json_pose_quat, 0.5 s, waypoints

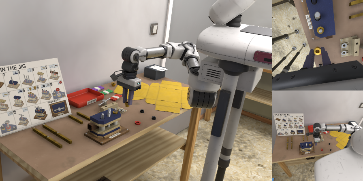R 570 39 969, -1 0 -100, 98 -18 -1, 22. Base. Camera -76 1175 1547, 44 -82 -37, -86 -50 9
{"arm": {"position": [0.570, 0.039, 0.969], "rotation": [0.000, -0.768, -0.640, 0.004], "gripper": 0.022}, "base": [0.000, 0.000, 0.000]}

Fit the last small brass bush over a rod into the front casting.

{"arm": {"position": [0.609, 0.148, 1.000], "rotation": [0.001, -0.768, -0.640, 0.001], "gripper": 0.000}}
